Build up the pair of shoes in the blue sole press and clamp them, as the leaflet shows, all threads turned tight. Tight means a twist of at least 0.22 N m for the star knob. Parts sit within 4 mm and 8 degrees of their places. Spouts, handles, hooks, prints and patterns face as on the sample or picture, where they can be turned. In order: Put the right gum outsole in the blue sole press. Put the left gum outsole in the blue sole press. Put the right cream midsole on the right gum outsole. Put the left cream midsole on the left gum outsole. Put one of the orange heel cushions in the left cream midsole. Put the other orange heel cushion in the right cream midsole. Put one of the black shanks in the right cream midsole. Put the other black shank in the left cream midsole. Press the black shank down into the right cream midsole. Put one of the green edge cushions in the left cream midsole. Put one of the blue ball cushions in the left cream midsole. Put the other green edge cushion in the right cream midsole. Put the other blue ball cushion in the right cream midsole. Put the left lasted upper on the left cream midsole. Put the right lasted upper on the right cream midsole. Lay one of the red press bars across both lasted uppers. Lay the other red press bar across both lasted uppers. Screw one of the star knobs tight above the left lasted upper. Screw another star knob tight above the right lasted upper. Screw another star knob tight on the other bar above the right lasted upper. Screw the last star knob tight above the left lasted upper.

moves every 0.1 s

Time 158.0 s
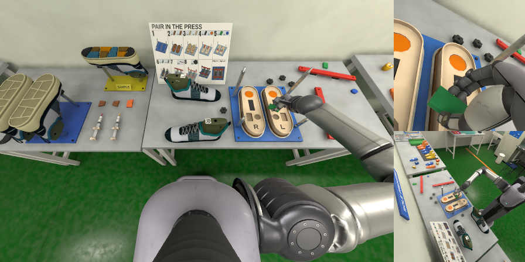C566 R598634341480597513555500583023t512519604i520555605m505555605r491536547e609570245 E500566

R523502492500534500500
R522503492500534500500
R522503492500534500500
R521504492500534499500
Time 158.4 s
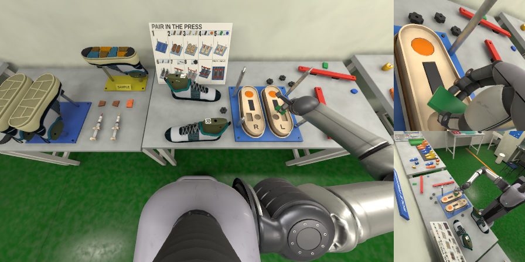C566 R608636338487597520586501551023t512519604i520555605m505555605r491536547e609569247 E500566

R521504493500534499500
R520506493500534499500
R518507494500533500500
R515509495500531500500
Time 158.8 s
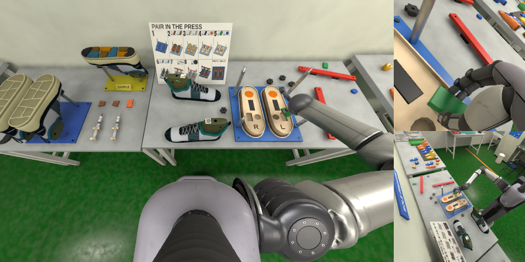C566 R614638336495597523598500519023t512519604i520555605m505555605r491536547e608567252 E500566

R510512496500525500500e495497523
R506514498500517500500
R502511498500510500500
hold
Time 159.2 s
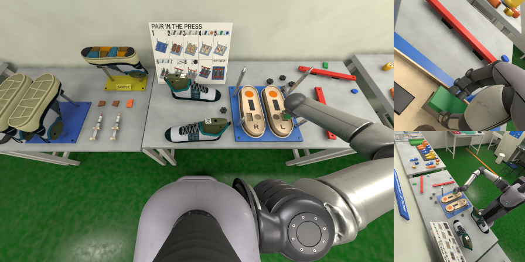C566 R616642335500597524600500498023t512519604i520555605m505555605r491536547e607566258 E500566

R499501500
hold
hold
R499503499
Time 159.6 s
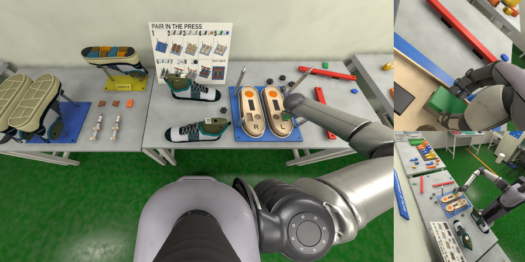C566 R616642336500597524600500498023t512519604i520555605m505555605r491536547e607566259 E500566

R500506499500501500500
R500509500
R499508500
R499505500
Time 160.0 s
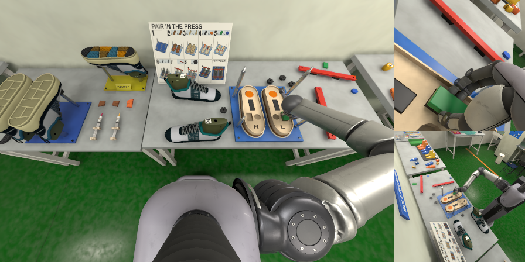C566 R617645335500597524600500497023t512519604i520555605m505555605r491536547e606566261 E500566

hold
hold
hold
R499500500t500508498i500496499m500496498
Rt500503500i500499500m500499500
